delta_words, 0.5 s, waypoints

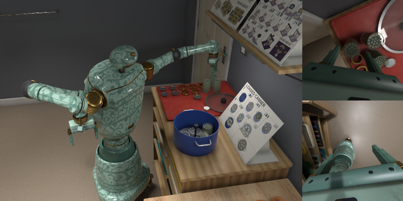R -343 905 1044, 0 100 0, -91 0 -41, 110. L 471 972 1893, 13 99 -7, -43 0 -90, 73. Base. Camera 1100, -1 54 84, 100 1 0

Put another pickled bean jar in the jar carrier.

R right 0 L right 2 down 48 away 1 B500500500
